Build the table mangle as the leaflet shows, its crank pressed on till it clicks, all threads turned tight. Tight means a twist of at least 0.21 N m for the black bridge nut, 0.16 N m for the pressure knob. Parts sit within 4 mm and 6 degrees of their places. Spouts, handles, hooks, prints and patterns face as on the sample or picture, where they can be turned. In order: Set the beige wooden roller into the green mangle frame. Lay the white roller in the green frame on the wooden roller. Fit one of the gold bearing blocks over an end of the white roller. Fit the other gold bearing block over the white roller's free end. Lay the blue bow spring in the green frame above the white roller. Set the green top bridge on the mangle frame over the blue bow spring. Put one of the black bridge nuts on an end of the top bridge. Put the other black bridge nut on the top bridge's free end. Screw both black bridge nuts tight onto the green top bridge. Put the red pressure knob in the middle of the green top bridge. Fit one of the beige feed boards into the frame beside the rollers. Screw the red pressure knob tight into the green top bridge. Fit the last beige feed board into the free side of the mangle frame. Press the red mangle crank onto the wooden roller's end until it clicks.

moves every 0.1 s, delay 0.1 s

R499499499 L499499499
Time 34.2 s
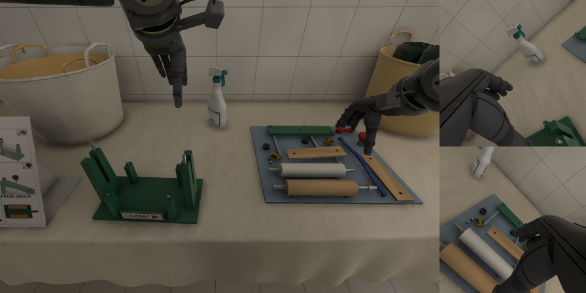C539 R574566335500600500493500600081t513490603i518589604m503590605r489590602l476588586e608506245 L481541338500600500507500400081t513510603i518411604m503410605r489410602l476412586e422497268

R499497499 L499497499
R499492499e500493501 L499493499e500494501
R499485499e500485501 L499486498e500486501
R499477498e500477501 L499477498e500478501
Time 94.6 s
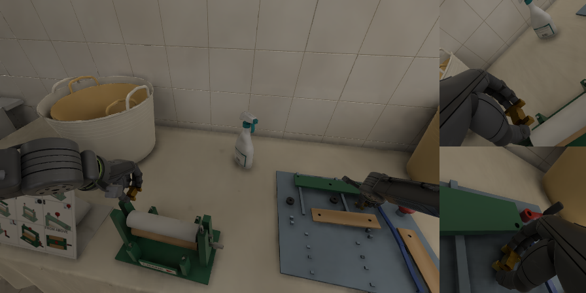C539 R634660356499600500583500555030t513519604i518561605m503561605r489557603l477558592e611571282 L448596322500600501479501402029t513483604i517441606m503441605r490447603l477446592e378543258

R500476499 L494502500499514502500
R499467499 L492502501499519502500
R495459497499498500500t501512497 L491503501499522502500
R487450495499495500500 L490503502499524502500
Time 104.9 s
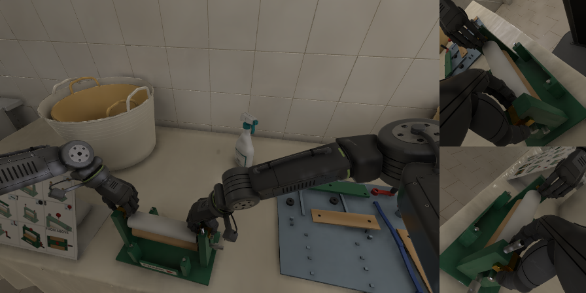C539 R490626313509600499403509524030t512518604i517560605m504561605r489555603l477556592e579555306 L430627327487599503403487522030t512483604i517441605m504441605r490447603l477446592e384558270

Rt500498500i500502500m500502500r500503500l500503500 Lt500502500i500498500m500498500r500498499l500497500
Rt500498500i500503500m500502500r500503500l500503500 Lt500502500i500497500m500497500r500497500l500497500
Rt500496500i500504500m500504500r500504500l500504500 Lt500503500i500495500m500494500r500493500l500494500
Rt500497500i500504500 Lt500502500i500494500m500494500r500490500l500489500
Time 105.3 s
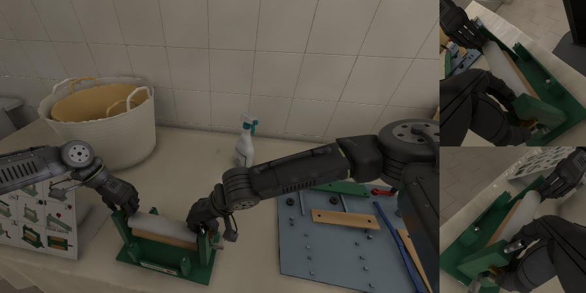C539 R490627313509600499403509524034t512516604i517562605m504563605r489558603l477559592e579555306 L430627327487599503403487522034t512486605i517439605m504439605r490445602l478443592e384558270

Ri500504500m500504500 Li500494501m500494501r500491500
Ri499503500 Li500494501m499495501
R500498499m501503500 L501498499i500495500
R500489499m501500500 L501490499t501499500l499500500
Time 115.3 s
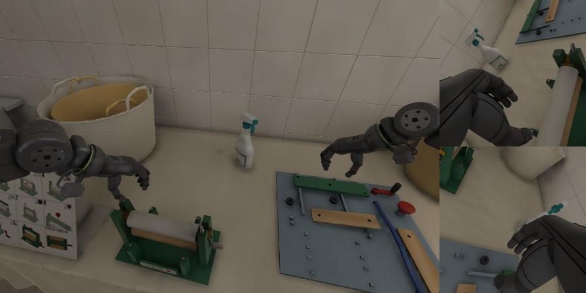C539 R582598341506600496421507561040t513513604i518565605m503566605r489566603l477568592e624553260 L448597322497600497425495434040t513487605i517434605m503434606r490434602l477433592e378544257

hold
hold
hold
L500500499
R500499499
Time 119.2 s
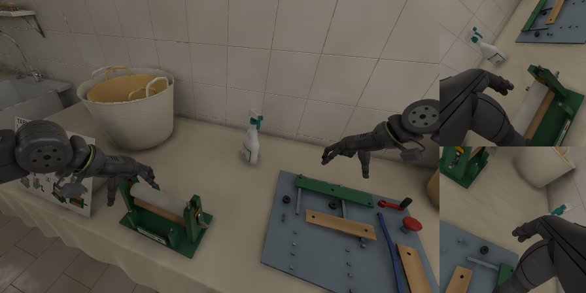C539 R585597342506600496422507562081t513489603i520589604m505589605r491533556l482533550e624554261 L447597322497600497425495434081t513511603i520411604m506410605r491466556l482467550e377544258

B488478520
B495490509
hold
hold
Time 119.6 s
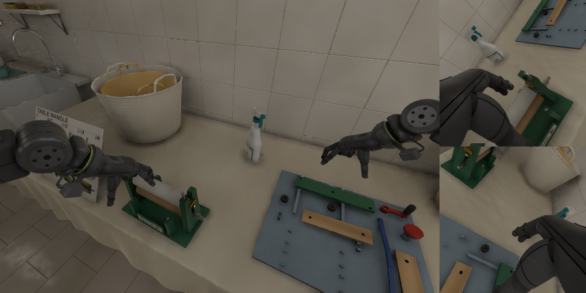C539 R585598342506600496422507562081t513489603i520589604m505589605r491533556l482533550e623554261 L447597322496600497425495434081t513511603i520411604m506410605r491466556l482467550e376544258

hold
hold
hold
hold
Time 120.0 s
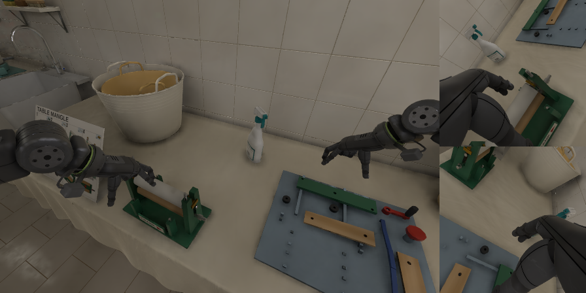C539 R586597342506600496422507562081t513489603i520589604m505589605r491533556l482533550e625554260 L448597322497600497425495434081t513511603i520411604m506410605r491466556l482467550e378544257

hold
R498499500
hold
hold
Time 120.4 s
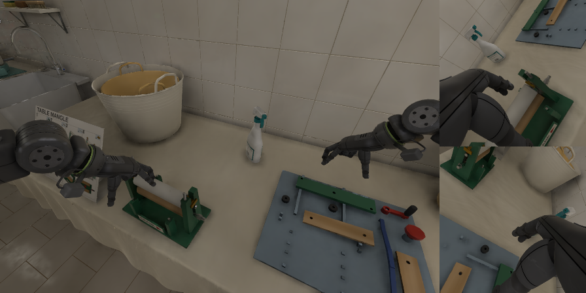C539 R585597342506600496422507562081t513489603i520589604m505589605r491533556l482533550e625554260 L448597322497600497425495434081t513511603i520411604m506410605r491466556l482467550e378544257

hold
R504504502500505500500t500503501i500497501m500497500
R508510507501511500500t500505501i500495501m500495500
R512517511501518500500m500495500
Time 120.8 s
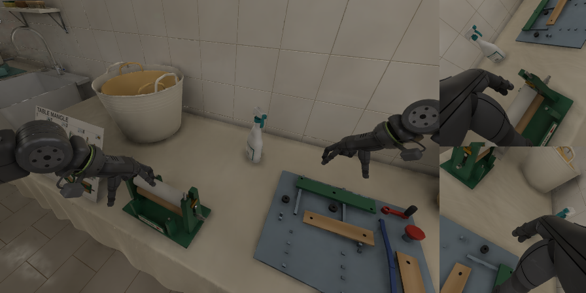C539 R586598342506600496423507563081t513490603i520589604m505589605r491533556l482533550e625554260 L448597322497600497425495434081t513511603i520411604m506410605r491466556l482467550e378544257

R515520513502522500500t500505500i500495500m500495500
R517522514502524500500t500502500i500499500m500499500
R518522515502524500500t500507501i500497500m500497500r500500499l501500499
R517522515502524501500t500502500r501500500l501500500
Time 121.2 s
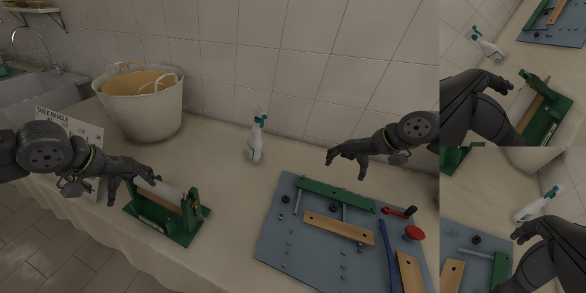C539 R590604346505600496439506579074t513496604i520582605m505583605r491533556l482533550e625555260 L448597322497600497425495434081t513511603i520411604m506410605r491466556l482467550e378544257

R517522515502525501500t500505500
R517523515502525500500t500499500
R517523515502525500500t500499500
R517522515502525500500r499500500
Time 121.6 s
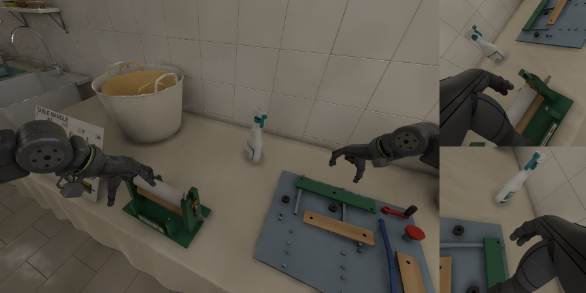C539 R596611352503600496463504593068t513500605i520580605m505581605r492533556l483533550e624556261 L448597322497600497425495434081t513511603i520411604m506410605r491466556l482467550e378544257

R517522515502525500500
R517522515502525500500
R517523516502524500500e493502517
R517523515502524500500e492502519
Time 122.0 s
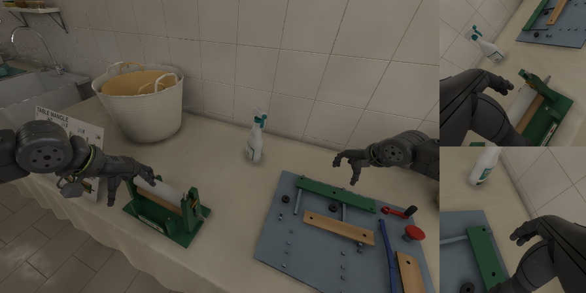C539 R602619357501600497491503600069t513499605i520580605m505581605r491533556l482533550e623557264 L448597322497600497425495434081t513511603i520411604m506410605r491466556l482467550e378544257

R517522516502525500500e490502521
R518522515502525500500
R517524515502525500500
R516534514501523499500
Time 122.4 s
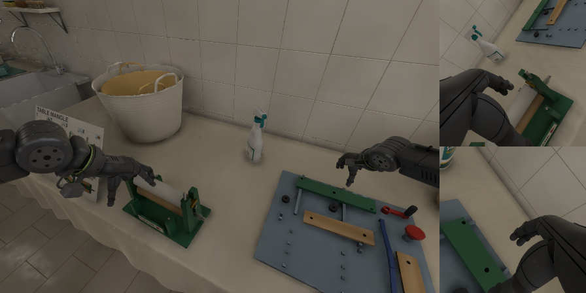C539 R608627362500600499519501598069t513499605i520580605m505581605r491533556l482533550e620558270 L448597322497600497425495434081t513511603i520411604m506410605r491466556l482467550e378544257

R514544512501520499500
R510548509501514499500
R505545505501508500500
R501531501501504500500
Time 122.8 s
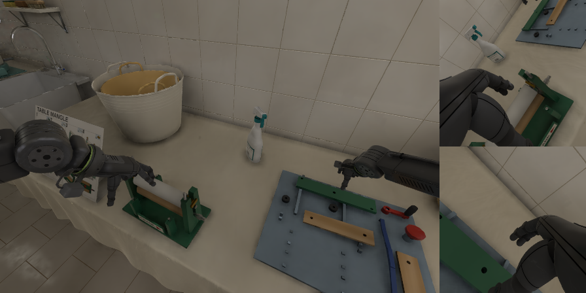C539 R613642367500600500542500591069t513499605i520580605m505581605r491533556l482533550e614565279 L448597322497600497425495434081t513511603i520411604m506410605r491466556l482467550e378544257

hold
hold
hold
hold
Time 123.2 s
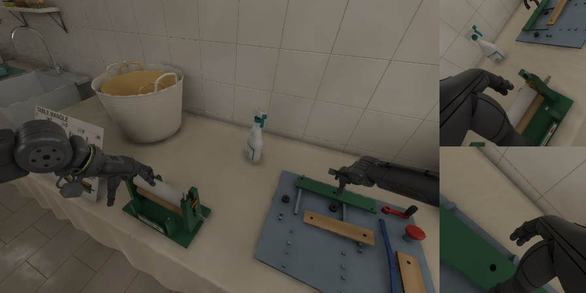C539 R613648367500600500544500590069t513499605i520580605m505581605r491533556l482533550e613567281 L448597322497600497425495434081t513511603i520411604m506410605r491466556l482467550e378544257

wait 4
R499498499
hold
R499499499
hold
hold
R500508498
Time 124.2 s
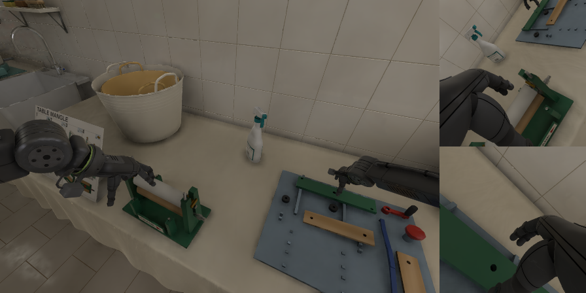C539 R613648367500600500544500590069t513499605i520580605m505581605r491533556l482533550e613567281 L448597322497600497425495434081t513511603i520411604m506410605r491466556l482467550e378544257

R500518498
R500524498500500499500
R500524498e490510509
R500520498
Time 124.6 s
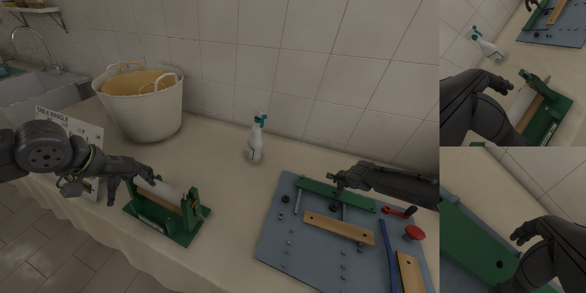C539 R613653367500600500544500590069t513499605i520580605m505581605r491533556l482533550e612569282 L448597322497600497425495434081t513511603i520411604m506410605r491466556l482467550e378544257

R500516499500500500500
R499510499
hold
hold
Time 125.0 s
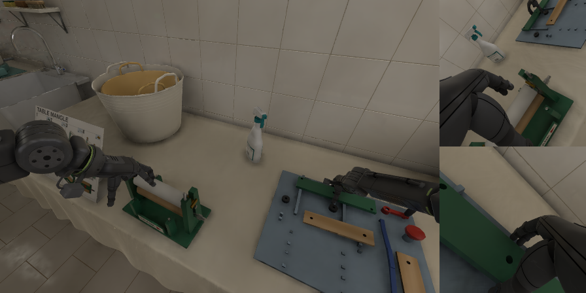C539 R613659367500600500544500590069t513499605i520580605m505581605r491533556l482533550e609572284 L448597322497600497425495434081t513511603i520411604m506410605r491466556l482467550e378544257

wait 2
Rt500505500i500495500m500495500
hold
Ri500495500m500495500
Rt500504500i500495500m500495500
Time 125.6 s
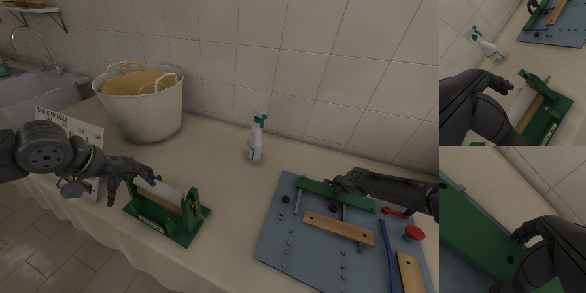C539 R613659367500600500544500590062t513502605i520577605m505577605r491533556l482533550e609572284 L448597322497600497425495434081t513511603i520411604m506410605r491466556l482467550e378544257

Rt500504500i500495500m500495500
Rt500504500i501500500m500495500
R500499498t500501500i500499500m500499500
Rt500513499i500494500m500495499r500501499l500500499
Rt501525497i499487499m500489498r500500497l500500498
Rt502533494i499484499m500484497
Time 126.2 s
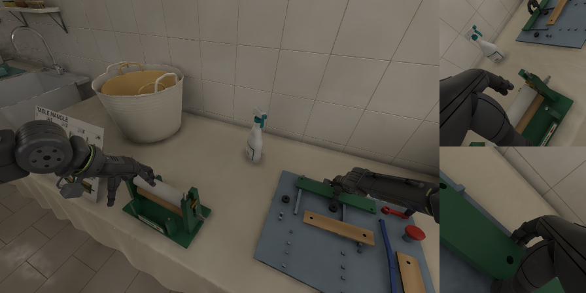C539 R613659367500600500544500590054t513506604i520573605m505573605r491534555l482533550e609572284 L448597322497600497425495434081t513511603i520411604m506410605r491466556l482467550e378544257

R500494499i499484499l501500498 L505500505
R500487499t502533492i499482498m500483496r500500498l501500498 L514500517
R500477499r500500498 L525499531500501500500
R499469500r500500498l500500498 L533499542
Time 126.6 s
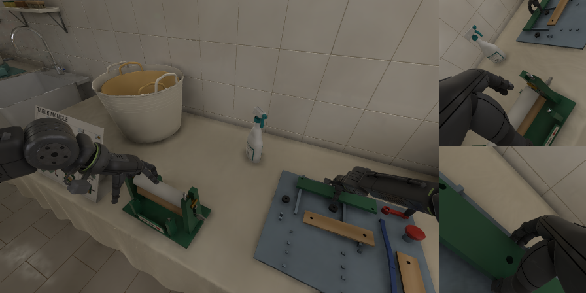C539 R613657367500600500544500590052t513508605i520572605m505572605r492533552l483533547e609572284 L450597325497600496425495434081t513511603i520411604m506410605r491466556l482467550e379543259

R497459498500499500500 L538499548501501499500
R494449496500498500500t502533493r500500498l500500498 L541499551501501499500e543494552
R484445490500494500500 L539499549e544496547
R471448482500490500500 L534499542502501499500
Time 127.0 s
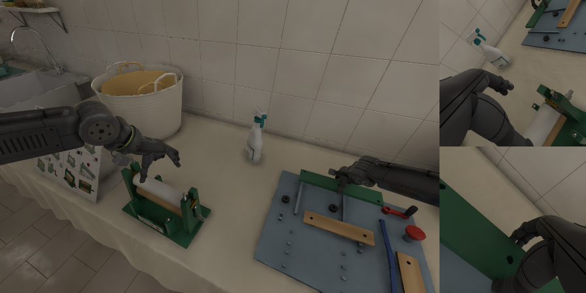C539 R612645366500600500543500590052t513507605i520572605m506572605r492533550l482533545e613566279 L463597341497600496424495435081t513511603i520411604m506410605r491466556l482467550e390541275

R459454475500486500500r500501498l500501499 L525499531
R452458470500483500500 L514499517
R448461469500482500500e512487480 L505499507501500500500
R447463468500481500500
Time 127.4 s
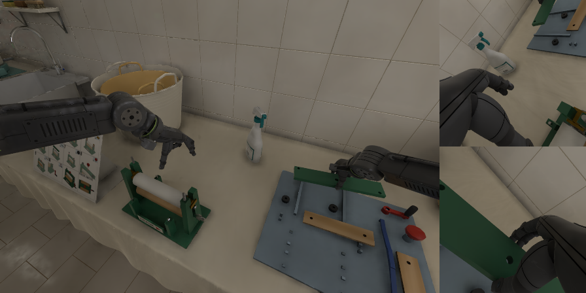C539 R600630359501600500529499596052t513507605i520572605m506572605r492534548l482534544e619560271 L471597351497600497424496436081t513511603i520411604m506410605r491466556l482467550e400541285

R447464468499481501500t503533493r500501499l500501499 L499499499
R447465468499481501500
R447466468499481501500
R447465468500481500500
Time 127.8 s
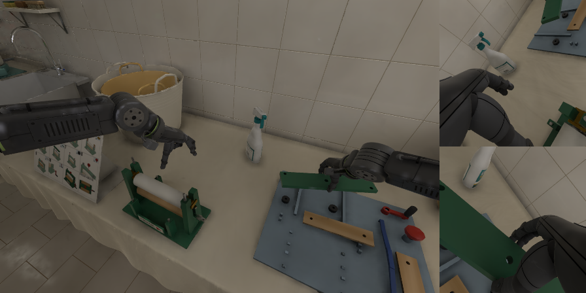C539 R583620349501600500508500600052t513507605i520572605m506572605r492535547l482535543e622558265 L471598351497600497424496436081t513511603i520411604m506410605r491466556l482467550e401541286

R447465468500482500500r500501500
R447464468500482501500
R447465468499481501500
R448465469499481501500e495488509
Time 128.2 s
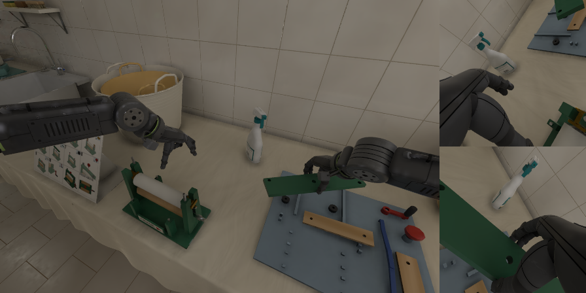C539 R566609339500600501488499599052t513507605i520572605m506572605r492535547l482535543e623556263 L471598351497600497424496436081t513511603i520411604m506410605r491466556l482467550e401541286

R451467471499482500500e494486512
R457471474500485500500e493488513
R468478480500489500500e495490510
R481487488e495493508
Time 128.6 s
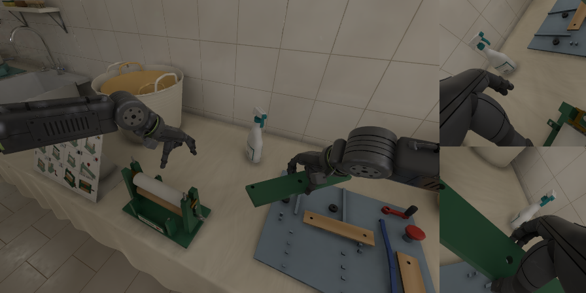C539 R551599330501600500469500595052t513507605i520572605m506572605r492535547l482535543e622552266 L471597351497600497424496436081t513511603i520411604m506410605r491466556l482467550e401541286

hold
R497497497
Rt504533493m499483497r499501500
hold
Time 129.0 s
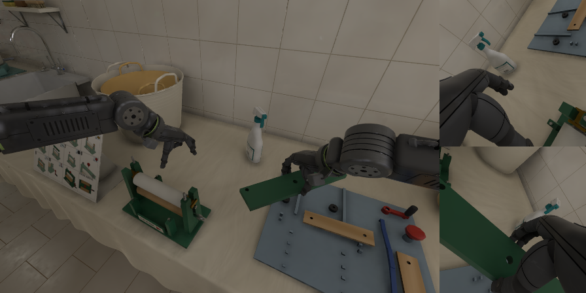C539 R548597329500600500466500594052t513507605i520572605m506572605r492536547l482535543e621550267 L471597351497600497424496436081t513511603i520411604m506410605r491466556l482467550e401541286

hold
hold
hold
L498499498
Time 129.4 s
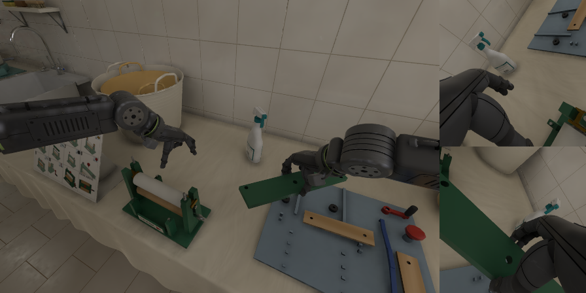C539 R548597328500600500466500594052t515507605i520572605m505571605r491536547l481535543e621550267 L471597351497600497424496436081t513511603i520411604m506410605r491466556l482467550e401541286

Rt501534492
hold
hold
hold
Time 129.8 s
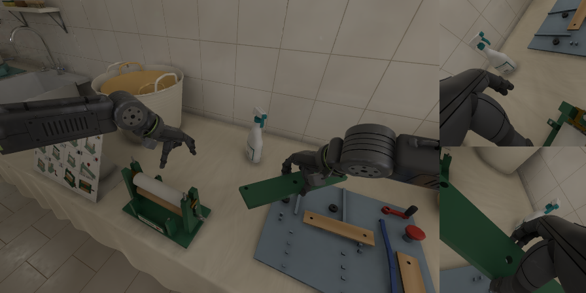C539 R548597328500600500466500594052t515507605i520572605m505571605r491536547l481535543e621550267 L471597351497600497424496436081t513511603i520411604m506410605r491466556l482467550e401541286

B500499495
Rt500533492 B500498487
B500497478
R500498498 B500496469
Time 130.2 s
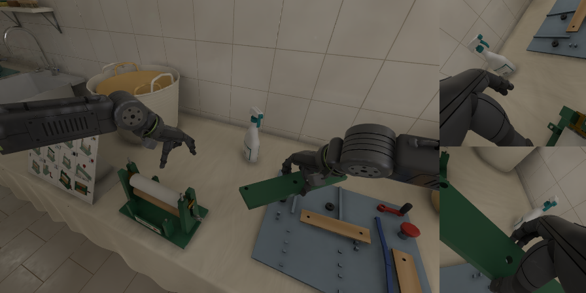C539 R548597328500600500466500594052t514507605i520572605m505572605r491536547l481535543e621550268 L471597351497600497424496436081t513511603i520411604m506410605r491466556l482467550e401541285

B500495460
B500493452
B499492445
B499491438
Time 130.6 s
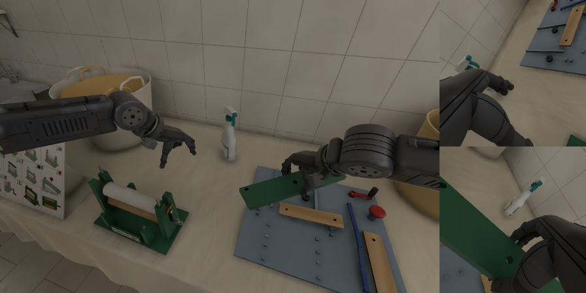C539 R548597328500600500466500594052t513507605i520572605m505572606r491536547l481535543e620550270 L471597351497600497424496436081t513511603i520411604m506410605r491466556l482467550e400541284

L501498498 B499491432
B500490427
R500498499 B500490424
B499489421
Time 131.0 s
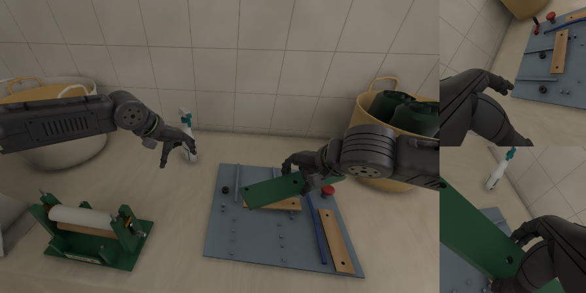C539 R548597328500600500466500594052t513507605i520572605m505572606r491536547l481535543e619550271 L471597351497600497424496436081t513511603i520411604m506410605r491466556l482467550e399541283

B499489419
B499489418
B499489418
B499488419
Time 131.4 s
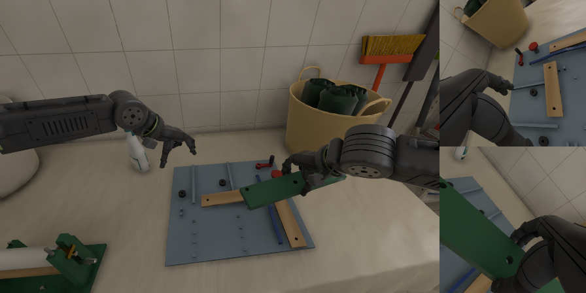C539 R548597328500600500466500594052t513507605i520572605m505572606r491536547l481535543e619550271 L471597351497600497424496436081t513511603i520411604m506410605r491466556l482467550e398541283

B499489421
B499490425
B500491430
B500491435
